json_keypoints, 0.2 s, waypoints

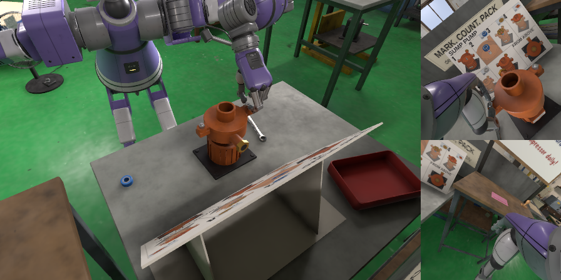R 420 -434 217, 0 0 -100, 100 0 0, 96, tips 15 -12 123, 21 106 124, 4 106 125, -13 107 122. L 509 237 142, -1 1 -100, -100 -6 1, 9, tips 18 -29 106, 18 -63 108, 7 -43 65, -10 -41 58. Base. Camera 959 -34 550, -66 24 -71, 36 93 -2
{"right": {"points": [419.4, -433.6, 337.2, 361.5, -433.5, 217.1, 477.5, -433.5, 217.2], "thumb": [14.9, -12.0, 123.1], "index": [21.1, 105.6, 124.2], "middle": [3.9, 106.3, 125.3], "ring": [-12.6, 106.7, 121.6]}, "left": {"points": [509.7, 236.4, 262.0, 494.5, 236.6, 142.1, 523.1, 238.4, 141.9], "thumb": [17.6, -29.2, 106.4], "index": [18.2, -62.5, 107.7], "middle": [6.5, -43.0, 65.5], "ring": [-9.9, -41.1, 57.8]}, "base": [0.0, 0.0, 0.000]}

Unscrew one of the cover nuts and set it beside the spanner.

{"right": {"points": [419.6, -433.7, 336.9, 361.5, -433.8, 216.9, 477.5, -433.8, 216.9]}, "left": {"points": [511.0, 236.3, 261.9, 503.3, 243.8, 142.0, 518.5, 229.0, 141.9], "thumb": [17.7, -32.5, 105.7], "index": [18.1, -58.3, 108.0], "middle": [6.5, -43.2, 74.5], "ring": [-9.9, -40.4, 66.0]}, "base": [0.0, -0.3, 0.000]}
